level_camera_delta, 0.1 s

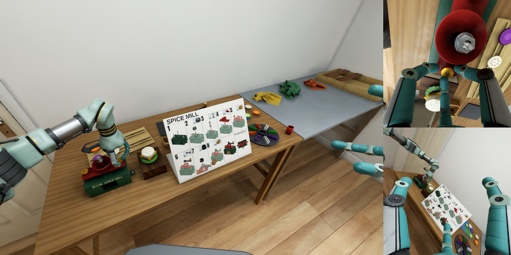R 314 205 229, -86 7 50, 50 -10 86, 142, tips 0 -82 147, 71 41 147, -71 41 147. L -310 545 455, -1 100 -1, -95 -1 30, 27, tips 0 24 146, 23 -13 146, -7 -11 140. Base. Camera 668, 0 63 77, 100 0 0

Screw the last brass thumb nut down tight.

R500500501 L500504501500500500514t500501499i498501500m475493509 B500500500
